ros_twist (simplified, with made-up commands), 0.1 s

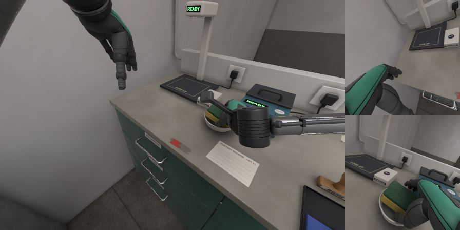R 544 -196 49, 47 10 -88, 73 -61 32, 79, tips 15 24 125, 22 117 119, 4 120 123, -13 118 117, -29 105 102. L 524 92 223, 0 0 -100, -100 0 0, 96, tips 15 12 123, 21 -106 124, 4 -106 125, -13 -107 122, -28 -104 102. Camera 207 -4 343, 78 -4 -62, -5 -100 1

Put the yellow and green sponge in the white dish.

right_twist: {linear: {x: -0.004, y: 0.000, z: 0.059}, angular: {x: 0.00, y: 0.00, z: 0.00}}
right_gripper: {position: 0.075}
right_thumb: {thumb_x: 0.000, thumb_y: 0.000, thumb_z: 0.000}
right_index: {index_x: 0.000, index_y: 0.000, index_z: 0.000}
right_middle: {middle_x: 0.000, middle_y: 0.000, middle_z: 0.000}
right_ring: {ring_x: 0.000, ring_y: 0.000, ring_z: 0.000}
right_little: {little_x: 0.000, little_y: 0.000, little_z: 0.000}
left_twist: {linear: {x: 0.000, y: 0.000, z: 0.000}, angular: {x: 0.00, y: 0.00, z: 0.00}}
left_gripper: {position: 0.096}
left_thumb: {thumb_x: 0.000, thumb_y: 0.000, thumb_z: 0.000}
left_index: {index_x: 0.000, index_y: 0.000, index_z: 0.000}
left_middle: {middle_x: 0.000, middle_y: 0.000, middle_z: 0.000}
left_ring: {ring_x: 0.000, ring_y: 0.000, ring_z: 0.000}
left_little: {little_x: 0.000, little_y: 0.000, little_z: 0.000}
